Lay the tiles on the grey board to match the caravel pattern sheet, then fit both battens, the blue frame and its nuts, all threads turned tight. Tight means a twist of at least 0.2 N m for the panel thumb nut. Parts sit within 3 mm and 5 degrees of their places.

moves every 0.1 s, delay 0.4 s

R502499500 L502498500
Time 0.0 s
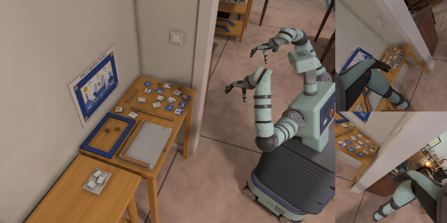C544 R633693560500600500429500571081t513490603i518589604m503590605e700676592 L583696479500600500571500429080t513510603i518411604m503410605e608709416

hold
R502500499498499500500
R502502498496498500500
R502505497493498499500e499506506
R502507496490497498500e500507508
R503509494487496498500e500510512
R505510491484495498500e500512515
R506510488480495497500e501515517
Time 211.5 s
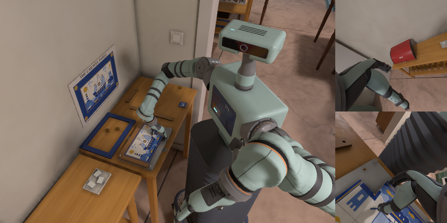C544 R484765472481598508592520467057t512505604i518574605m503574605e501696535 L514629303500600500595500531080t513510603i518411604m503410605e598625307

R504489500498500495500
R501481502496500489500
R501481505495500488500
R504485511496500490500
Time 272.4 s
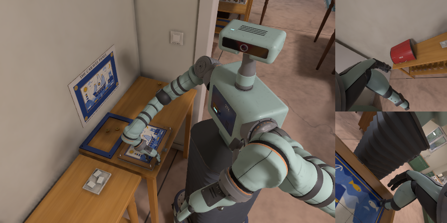C544 R479764429504600495593494463036t513514604i518563606m503563606e493713497 L514629303500600500595500531080t513510603i518411604m503410605e598625306

R483491507501522501500
R478495510501528500500
R477498510500531500500
R476499510499532500500e512506516
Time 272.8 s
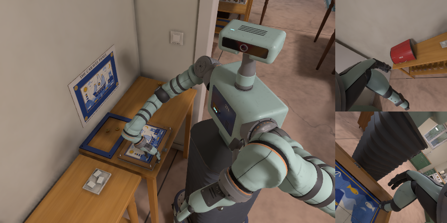C544 R478759430500600498591499458044t513510604i518566606m503566606e491710500 L514629303500600500595500531080t513510603i518411604m503410605e598625306

R476499510499532500500e513507514
R476499510500532501500e512505513
R476499510500531501500e511504512
R476499509500531501500
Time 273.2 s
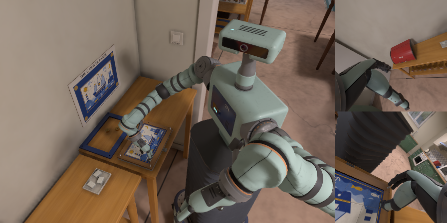C544 R470756432500600500572500431042t513512604i518566606m503567606e493710507 L514629303500600500595500531080t513510603i518411604m503410605e598625306

R476499509500532501500
R476499510499532501500
R477499510499532500500
R477499510500532500500
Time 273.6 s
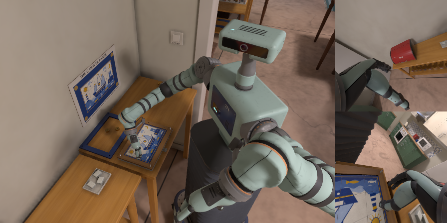C544 R458756437500600500526500403042t513512604i518566606m503567606e498712512 L514629303500600500595500531080t513510603i518411604m503410605e598625306

R476498509500531501500e507508497
R476498509500531501500e507509493
R477499509500532501500e505509490
R476499509501532501500e504509487
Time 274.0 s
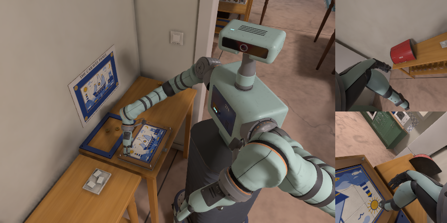C544 R447756441500600499478500403042t513512604i518566606m503567606e501713516 L514629303500600500595500531080t513510603i518411604m503410605e598625306

R476499509501532501500
R476499509500532501500
R477499509500532501500
R476499509501532501500
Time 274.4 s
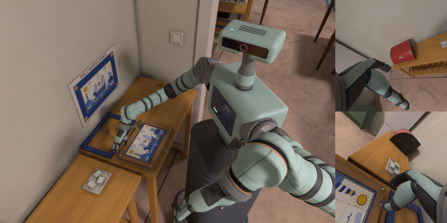C544 R436756445500600499435500424042t513512604i518566606m503567606e503716513 L514629303500600500595500531080t513510603i518411604m503410605e598625307

R476499509501532500500
R477499509501532500500
R477500508501531501500
R477501508501530501500
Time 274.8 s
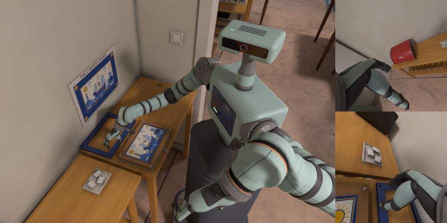C544 R427756449500600499410500457042t513512604i518566606m503567606e503720505 L514629303500600500595500531080t513510603i518411604m503410605e598626307

R482502507501525501500
R488504505501517501500
R494507502501509501500
R499508501
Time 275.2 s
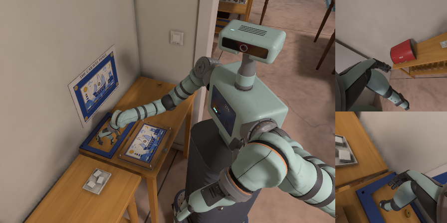C544 R414757453500600499400500510042t513512604i518566606m503567606e500720492 L514629303500600500595500531080t513510603i518411604m503410605e598626307

R501505501500501500500
hold
hold
hold
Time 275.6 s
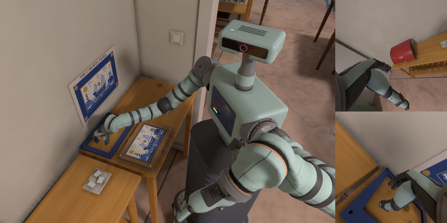C544 R408759455500600500407500536042t513512604i518566606m503567606e496717484 L514629303500600500595500531080t513510603i518411604m503410605e598626306

R501507500
R500516500
R500517500
R501513501
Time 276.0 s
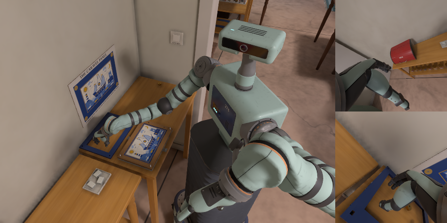C544 R408761455500600500407500537042t513512604i518566606m503567606e495717484 L514629303500600500595500531080t513510603i518411604m503410605e598626306

R501509501500500500500
R500505501
R499502498
R498499495
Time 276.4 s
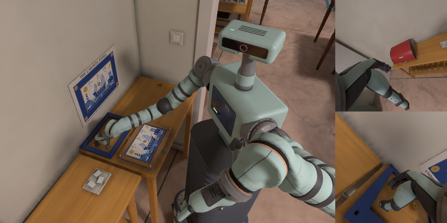C544 R408767454500600500407500537042t513512604i518566606m503567606e495717483 L514629303500600500595500531080t513510603i518411604m503410605e598626306

R498499493
R498499493
hold
R500498499
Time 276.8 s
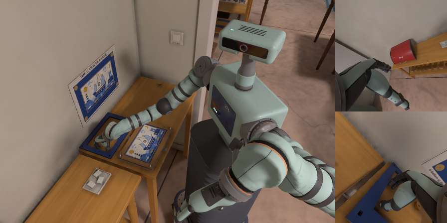C544 R408770454500600500407500537042t513512604i518566606m503566606e495716482 L514629303500600500595500531080t513510603i518411604m503410605e598626306

Rm500500499
R501499501i499500499
Rt500501500
R501497502
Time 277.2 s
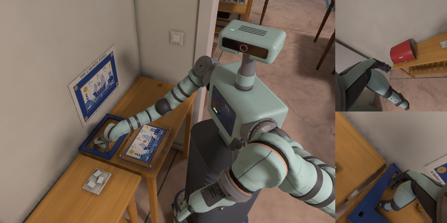C544 R407770451500600500407500537042t513512604i518566606m503566606e493715479 L514629303500600500595500531080t513510603i518411604m503410605e598626306

R502493503
R502483503
R502474503i501500501m500500501e500500506
R505473505
R510477510
